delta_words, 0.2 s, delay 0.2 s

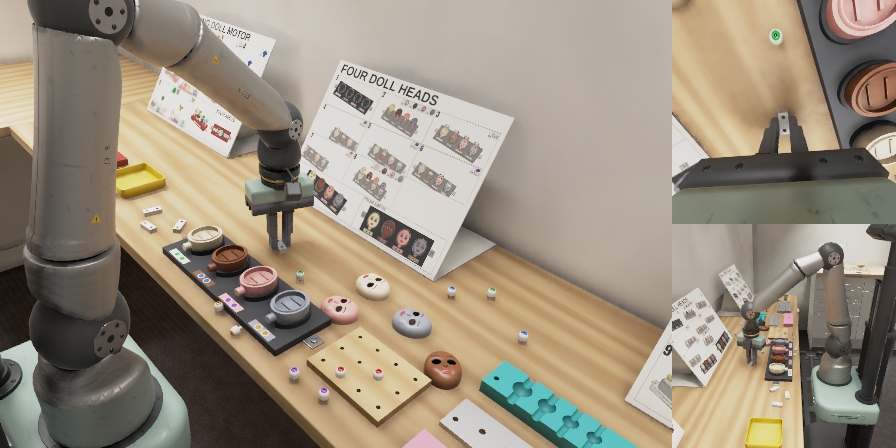R -74 540 832, 0 100 0, -91 0 -41, 14. Base. Camera 558, 3 52 86, 100 -5 0

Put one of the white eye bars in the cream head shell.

R left 6 up 38 near 1 ccw 2 close 2 B500500500
